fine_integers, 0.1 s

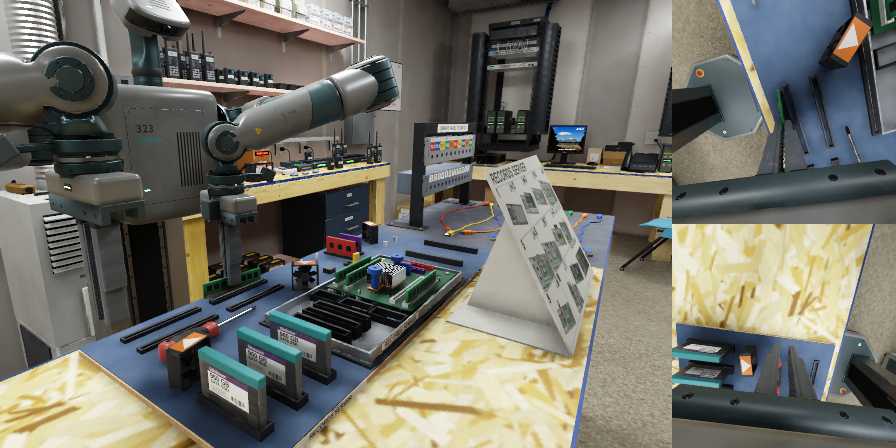R 508 -306 108, 0 0 -100, -100 -5 0, 13. L 383 -42 36, 0 0 -100, 99 -11 0, 3. Camera 993 -475 325, -61 75 -24, 78 63 0
50797,-30590,10796,-22763,21637,61,1346,38284,-4197,3595,-23433,-20911,17,350

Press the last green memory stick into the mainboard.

50796,-30596,10790,-22761,21632,64,1346,38286,-4237,3863,-23430,-20913,17,46
